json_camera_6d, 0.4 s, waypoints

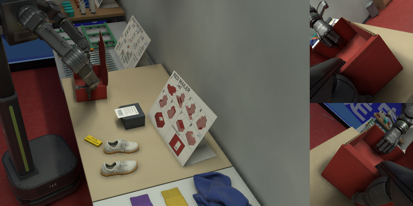R -379 -39 2036, -4 80 60, -25 -59 77, 3, tips 14 31 106, 17 47 102, 6 47 99, -14 47 98, -25 47 92. L -436 -167 2227, -1 79 62, -23 -60 76, 12, tips 13 -23 105, 18 -47 103, 4 -48 104, -10 -45 102, -24 -46 91. Base. Camera 1241, 4 -80 -60
{"right": {"position": [-0.379, -0.039, 2.036], "rotation": [-0.967, 0.120, -0.227, -0.253, -0.586, 0.769], "gripper": 0.003, "thumb": [0.014, 0.031, 0.106], "index": [0.017, 0.047, 0.102], "middle": [0.006, 0.047, 0.099], "ring": [-0.014, 0.047, 0.098], "little": [-0.025, 0.047, 0.092]}, "left": {"position": [-0.436, -0.167, 2.227], "rotation": [-0.973, 0.137, -0.183, -0.229, -0.603, 0.764], "gripper": 0.012, "thumb": [0.013, -0.023, 0.105], "index": [0.018, -0.047, 0.103], "middle": [0.004, -0.048, 0.104], "ring": [-0.010, -0.045, 0.102], "little": [-0.024, -0.046, 0.091]}, "base": [0.000, 0.000, 0.000]}

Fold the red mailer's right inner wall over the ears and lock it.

{"right": {"position": [-0.378, -0.031, 2.042], "rotation": [-0.970, 0.117, -0.213, -0.241, -0.595, 0.767], "gripper": 0.000, "thumb": [0.016, 0.067, 0.087], "index": [0.017, 0.035, 0.095], "middle": [0.004, 0.035, 0.091], "ring": [-0.011, 0.039, 0.094], "little": [-0.021, 0.039, 0.090]}, "left": {"position": [-0.439, -0.157, 2.235], "rotation": [-0.969, 0.118, -0.215, -0.243, -0.590, 0.770], "gripper": 0.000, "thumb": [0.014, -0.034, 0.102], "index": [0.017, -0.048, 0.104], "middle": [0.004, -0.048, 0.104], "ring": [-0.010, -0.045, 0.102], "little": [-0.023, -0.047, 0.091]}, "base": [0.000, 0.000, 0.000]}
